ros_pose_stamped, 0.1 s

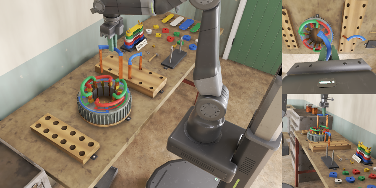R 528 29 295, 1 -2 -100, 11 -99 2, 16. Base. Camera -65 776 891, 37 -64 -67, -84 -54 5
pose: {position: {x: 0.5277, y: 0.0285, z: 0.2951}, orientation: {x: 0.998, y: 0.056, z: 0.007, w: 0.010}}
gripper: {position: 0.0156}
base: {forward: 0.0000, left: 0.0000, turn_left: 0.000}

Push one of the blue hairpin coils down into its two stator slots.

pose: {position: {x: 0.5188, y: 0.0403, z: 0.2896}, orientation: {x: 1.000, y: 0.004, z: 0.003, w: 0.007}}
gripper: {position: 0.0004}
base: {forward: 0.0000, left: 0.0001, turn_left: 0.000}
